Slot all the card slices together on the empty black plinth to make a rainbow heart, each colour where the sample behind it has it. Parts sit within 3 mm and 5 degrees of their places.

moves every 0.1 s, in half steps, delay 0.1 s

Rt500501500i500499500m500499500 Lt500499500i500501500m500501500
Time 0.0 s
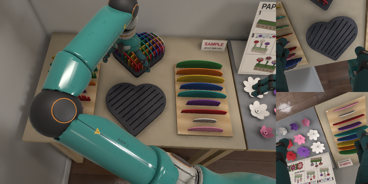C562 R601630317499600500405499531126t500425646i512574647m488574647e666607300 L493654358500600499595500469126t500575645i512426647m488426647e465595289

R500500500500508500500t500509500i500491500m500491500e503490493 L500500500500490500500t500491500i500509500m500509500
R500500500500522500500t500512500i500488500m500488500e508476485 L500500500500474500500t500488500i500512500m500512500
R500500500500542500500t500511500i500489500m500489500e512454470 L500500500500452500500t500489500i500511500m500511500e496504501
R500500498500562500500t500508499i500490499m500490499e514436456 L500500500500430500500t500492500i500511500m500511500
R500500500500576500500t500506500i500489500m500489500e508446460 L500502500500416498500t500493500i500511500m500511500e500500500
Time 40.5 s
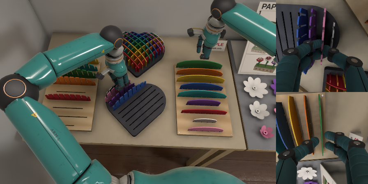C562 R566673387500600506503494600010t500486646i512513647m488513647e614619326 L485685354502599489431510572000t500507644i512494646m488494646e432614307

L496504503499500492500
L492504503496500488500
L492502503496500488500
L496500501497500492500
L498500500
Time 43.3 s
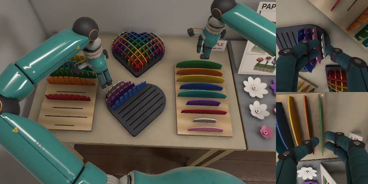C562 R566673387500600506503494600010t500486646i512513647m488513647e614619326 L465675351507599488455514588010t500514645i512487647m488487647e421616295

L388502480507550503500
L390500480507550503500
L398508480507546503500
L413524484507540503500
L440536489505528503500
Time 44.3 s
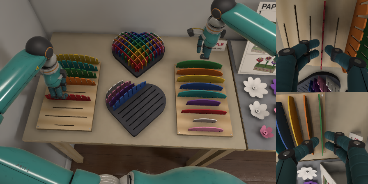C562 R566673387500600506503494600010t500486646i512513647m488513647e614619326 L432684346500600494503506600010t500514645i512487647m488487647e410623278

hold
L500504500
L500514500
L500520500498498500500
L500518502
L500516500
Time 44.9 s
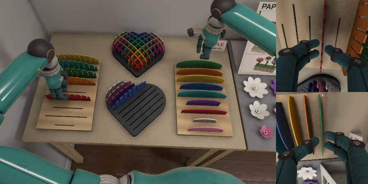C562 R566673387500600506503494600010t500486646i512513647m488513647e614619326 L432687346500600493502507600010t500514645i512487647m488487647e410623279

L500514500
L500510500
L500506500
hold
hold
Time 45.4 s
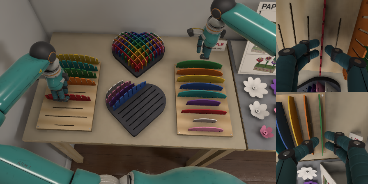C562 R566673387500600506503494600010t500486646i512513647m488513647e614619326 L433690346500600493502507600010t500514645i512487647m488487647e410623279

hold
Lt500496500i500505500m500505500
hold
Lt500496500i500505500m500506500
Lt500496500i500505500m500506500
Lt500496500i500505500
Lt500492496i500506497m500506496
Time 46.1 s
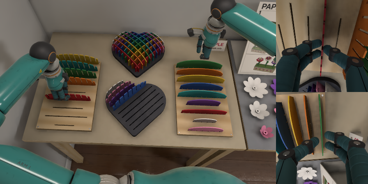C562 R566673387500600506503494600010t500486646i512513647m488513647e614619326 L433690346500600493502507600000t500510646i512492647m488493648e410623279

L500494500t500483490i500512493m500513492
L500480500t500475484i500519489m500520488
L500456500t500477486i500518490m500519490
L500430500
L508416497500498500500t500478487m500519490
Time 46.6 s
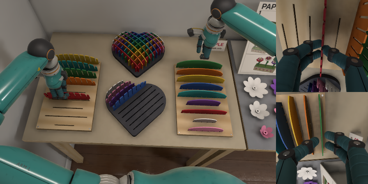C562 R566673387500600506503494600010t500486646i512513647m488513647e614619326 L432683346500600493502507600000t500508644i512494646m488494646e410623278

L527416494498494500500
L557434488498486500500
L590466481498476500500
L612490476496468501500
L618498477496466501500
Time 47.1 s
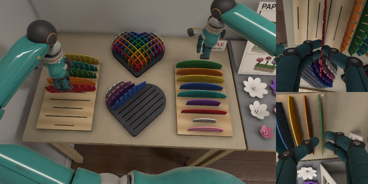C562 R566673387501600506503494600010t500486646i512513647m488513647e614619326 L448666342500600492488508599000t500508644i512494646m488494646e413619283

L620502476496468501500
L620502474498468500500e531480546
L619500473498466498500
L618502475496466499500
L618500477496468501500
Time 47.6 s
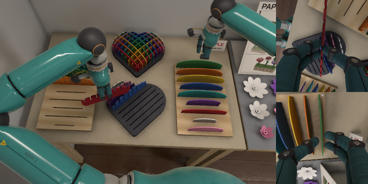C562 R566673387501600506503494600010t500486646i512513647m488513647e614619326 L484666334501599490455510589000t500508644i512494646m488494646e423613296

L620500474498468500500
L614506475498468498500e564474551
L602518479498470498500e564484549
L579538485498476498500
L541562492
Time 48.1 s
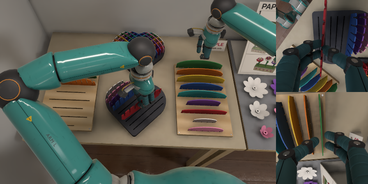C562 R566673387501600506503494600010t500486646i512513647m488513647e614619326 L511669329503599489433510574000t500508644i512494646m488494646e440606310

L512570498
L500560500
L500540502
L500518500
L500504500
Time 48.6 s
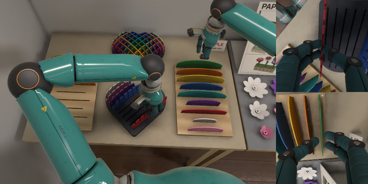C562 R566673387500600506503494600010t500486646i512513647m488513647e614619326 L514684328504599488431511572000t500508644i512494646m488494646e442609313

hold
hold
L498502502e496508503
L496506503498498500500
L496510501496498499500
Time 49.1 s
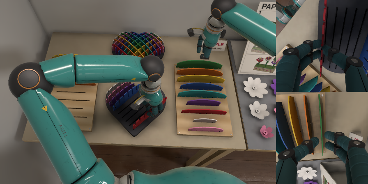C562 R566673387500600506503494600010t500486646i512513647m488513647e614619326 L514685328504599488431512572000t500508644i512494646m488494646e442610313

L498510500
L498506500
L498504498
L496504499
L494502501
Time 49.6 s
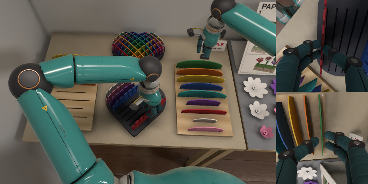C562 R566673387500600506503494600010t500486646i512513647m488513647e614619326 L513686328505599487431513571000t500508644i512494646m488494646e441611313

L494500501
L494500501
hold
L500502502
L504502501500500502500
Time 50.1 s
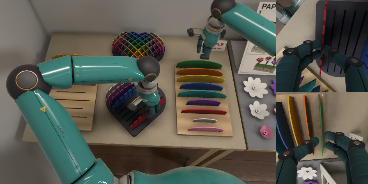C562 R566673387500600506503494600010t500486646i512513647m488513647e614619326 L512687328505599487431513571000t500508644i512494646m488494646e440611313

L506502501502500502500
L508504499506500501500
L504508497506500499500
L500510498504500497500
L500512500504500497500
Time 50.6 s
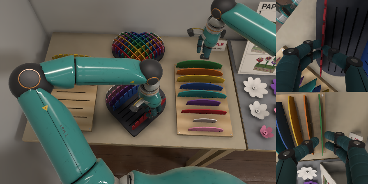C562 R566673387500600506503494600010t500486646i512513647m488513647e614619326 L513688328505599490431510572000t500508644i512494646m488494646e441611313

L500510498504500497500
L500506498
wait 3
Lt500489495i500510496m500510496
Lt500499500i500501500m500501500
Lt500501500i500499500m500499500
Lt500502500i500497500m500497500
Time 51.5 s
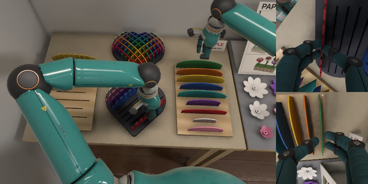C562 R566673387500600506503494600010t500486646i512513647m488513647e614619326 L513690328506599492431510572002t500510645i512491646m488491647e440611313

Lt500502499i500497499m500497499
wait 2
Lt500501501i500498501m500498501
Lt500502501i500498501m500498501
Lt500502501i500498501
hold
Li500499500m500499500
Lt500501500
L500490500
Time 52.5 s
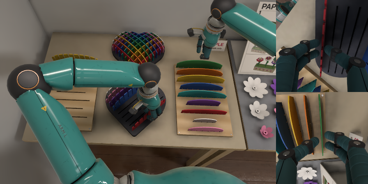C562 R566673387500600506503494600010t500486646i512513647m488513647e614619326 L513690328506599492431510572009t500513645i512488647m488488647e440611313

L500470500
L494448503
L483428509500504500500e483490480
L459436526500512500500e472500476
L428468549500520500500e459512472
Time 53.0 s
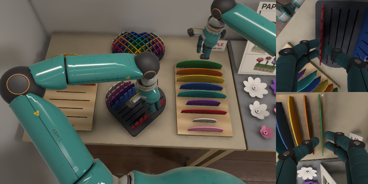C562 R566673387500600506503494600010t500486646i512513647m488513647e614619326 L509676331506600492434510575010t500514645i512487647m488487647e436609308

L408492562500526500500e457520472
L402500565500528502500e462520473
L403500567502528502500e471518478
L403500567502528502500
L402500565502528502500
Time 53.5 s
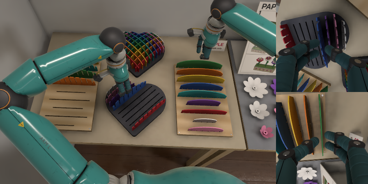C562 R566673387500600506503494600010t500486646i512513647m488513647e614619326 L482675349504600491456510589010t500514645i512487647m488487647e427614302

L402502565504528501500
L402502565504528501500
L403500567502528502500
L403500567502530502500
L405500566502530502500e513512520
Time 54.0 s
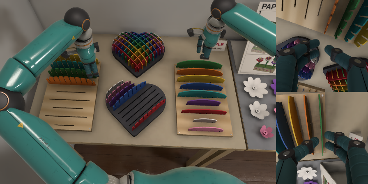C562 R566673387500600506503494600010t500486646i512513647m488513647e614619326 L455675367502600492481508598010t500514645i512487647m488487647e426615302

L406502564502528502500e518516526
L410506562504526501500
L429514551504522501500
L458526530502514502500
L484526514
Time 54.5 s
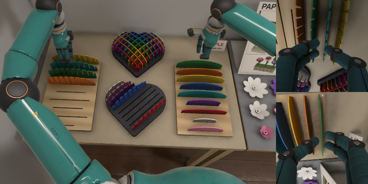C562 R566673387501600506503494600010t500486646i512513647m488513647e614619326 L434678381500600493502507600010t500514645i512487647m488487647e432619310

L497512507
L500502502
hold
hold
L500510502
L500520502
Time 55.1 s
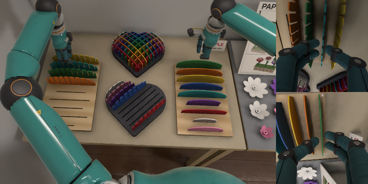C562 R566673387500600506503494600010t500486646i512513647m488513647e614619326 L433680382500600494502506600010t500514645i512487647m488487647e432620310

L500522500498500500500
L500518500
L500514502
L500512500
L500508500
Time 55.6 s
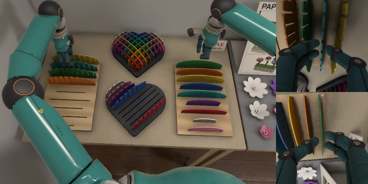C562 R566673387500600506503494600010t500486646i512513647m488513647e614619326 L433685382500600493502507600010t500514645i512487647m488487647e433621311

hold
hold
hold
Lt500496500i500505500m500505500
hold
Li500505500m500505500
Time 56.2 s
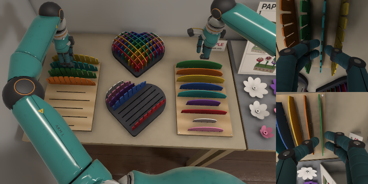C562 R566673387500600506503494600010t500486646i512513647m488513647e614619326 L433686382500600493502507600004t500511645i512490647m488490647e433622311

Lt500496501i500505500m500505500
Lt500498501i500505500m500505500
Lt500492496i500507497m500507497
Lt500482489i500513492m500514492
L500502500t500475484i500519489m500519489
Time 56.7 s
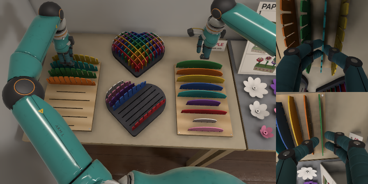C562 R566673387500600506503494600010t500486646i512513647m488513647e614619326 L433686382500600493502507600000t500509645i512494646m488494647e433622311

Li500518490m500518490
Li500519490m500519490
L500490500
L500474500
L500450500
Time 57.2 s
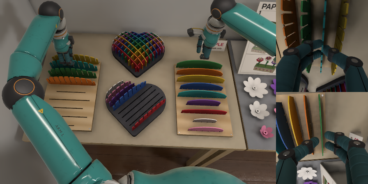C562 R566673387500600506503494600010t500486646i512513647m488513647e614619326 L433683382500600493502507600000t500508644i512494646m488494646e433621311

L500424500
L513412492500498500500
L536416481498490500500
L564438464498478500500
L592472450498468502500
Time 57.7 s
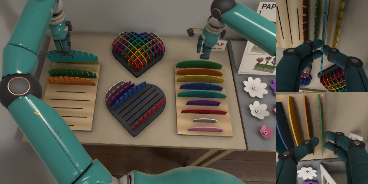C562 R566673387500600506503494600010t500486646i512513647m488513647e614619326 L441663378500600493494507600000t500508644i512494646m488494646e433613308

L607494442496464501500
L613502441496464499500
L613502441496462499500
L613502441496462501500e504494499
L612502439496462501500e509494505
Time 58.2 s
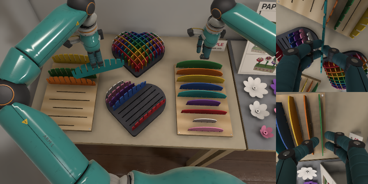C562 R566673387500600506503494600010t500486646i512513647m488513647e614619326 L471662361501600491460509591000t500508644i512494646m488494646e431610304

L615502441496462499500
L611506443496462499500
L603516447496464499500
L579536458498472498500
L542564480e509514517
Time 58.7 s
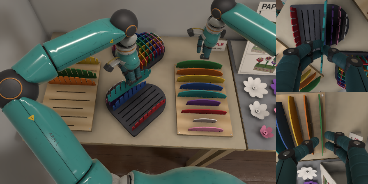C562 R566673387500600506503494600010t500486646i512513647m488513647e614619326 L500668346504599490432510573000t500508644i512494646m488494646e437605307

L515574494
L504564499
L500542500
L500518500
hold
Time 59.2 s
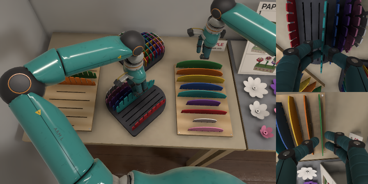C562 R566673387500600506503494600010t500486646i512513647m488513647e614619326 L501680346504599490432511572000t500508644i512494646m488494646e438609310

hold
L500500500
L498504500500498500500
L496508501498498500500
L496510501
L498508500
L498506500
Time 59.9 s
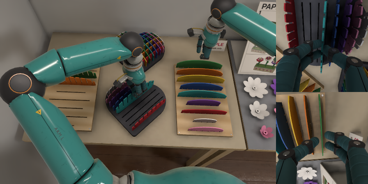C562 R566673387500600506503494600010t500486646i512513647m488513647e614619326 L500681346504599489431511572000t500508644i512494646m488494646e438609310

L498504500
L496502501
L494502501
L494502501
L496500501
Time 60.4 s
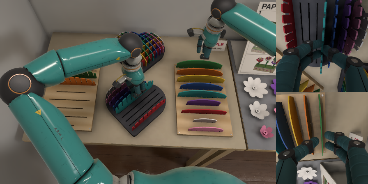C562 R566673387500600506503494600010t500486646i512513647m488513647e614619326 L499682346505599489431511572000t500508644i512494646m488494646e437610309

L498500500
L500500502
L504502501
L508504499504500501500
L510506497508500501500
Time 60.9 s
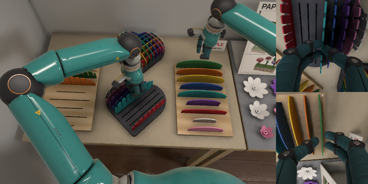C562 R566673387500600506503494600010t500486646i512513647m488513647e614619326 L499682346504599489431511572000t500508644i512494646m488494646e437609310

L505508495508498501500
L501508496507500503500
L501508496507500503500
L503506495506500501500
hold
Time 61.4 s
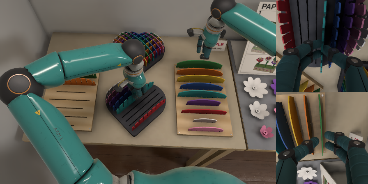C562 R566673387500600506503494600010t500486646i512513647m488513647e614619326 L501684345503600496431505572000t500508644i512494646m488494646e437609309

L498504498
hold
hold
L500500500
hold
hold
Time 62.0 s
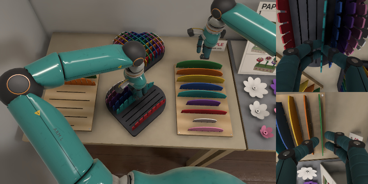C562 R566673387500600506503494600010t500486646i512513647m488513647e614619326 L501684345503600497431504572000t500508644i512494646m488494646e437609309

hold
Lt500485492i500512494m500513493
Lt500496499i500503499m500503499
Lt500501500i500499500m500499500
Lt500502500i500498500m500498500
Lt500503500i500497500m500497500
hold
Lt500502500
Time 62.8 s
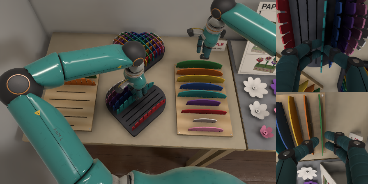C562 R566673387500600506503494600010t500486646i512513647m488513647e614619326 L501684345503600497431504572004t500511645i512491646m488491647e437609309

Li500498500m500497500
Li500498500
Li500498500
Lt500501500i500498500
Lm500499500
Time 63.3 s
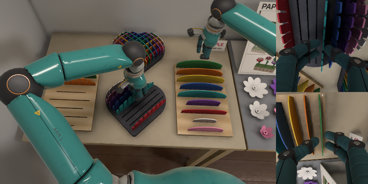C562 R566673387500600506503494600010t500486646i512513647m488513647e614619326 L501684345503600497431504572009t500513645i512488646m488488647e437609309

Lt500501501
L500496500
L500480498
L490464501500504500500
L462458514500512500500
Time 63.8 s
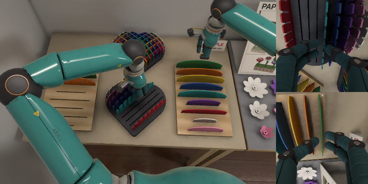C562 R566673387500600506503494600010t500486646i512513647m488513647e614619326 L500680345503600497432504573010t500514646i512487646m488487647e436608308

L433462526500520500500
L410478537500530500500
L399494543498534500500
L393502544498536502500
L393502542500536502500e473524484
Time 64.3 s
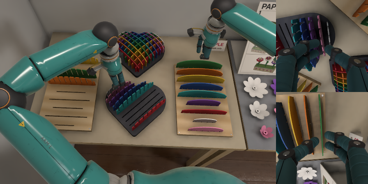C562 R566673387500600506503494600010t500486646i512513647m488513647e614619326 L473675356502600495458505590010t500514646i512487646m488487647e427611300

L395500542500536500500
L393500544500536500500
L395500544500536502500
L397502541500536502500
L401504541500536502500
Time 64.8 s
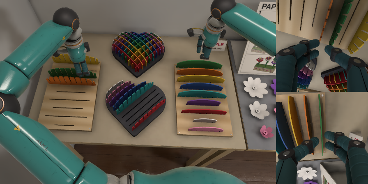C562 R566673387500600506503494600010t500486646i512513647m488513647e614619326 L446675367501600494487506599010t500514646i512487646m488487647e424615299

L414510537500532502500
L445522524500520502500
L475528512
L492518503500502500500
hold
